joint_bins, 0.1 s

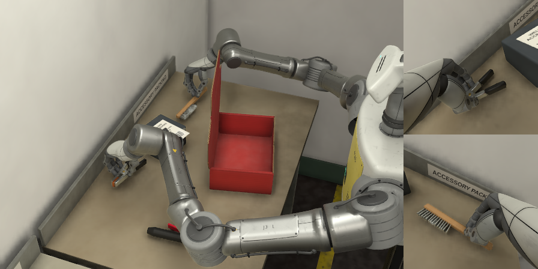R joints 21 64 -6 104 59 -76 40, 639 -507 840, 0 21 -98, 97 -22 -5, 0, tips 17 41 133, 19 56 133, 6 59 133, -11 57 131. L joints 72 22 -60 79 47 -65 47, 771 -71 838, 1 -8 -100, -91 42 -5, 24, tips 16 -33 134, 24 -75 135, 6 -71 135, -11 -68 131. Torso joints 579. Base. Camera 330 1105 1979, 13 -77 -63, -98 -18 1

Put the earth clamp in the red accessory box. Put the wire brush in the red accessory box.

132 131 130 124 133 126 124 0 128 128 128 128 128 128 128 128 128 128 128 128 124 137 131 144 127 121 134 22 128 128 128 128 128 128 128 128 128 128 128 128 128 128 128 128
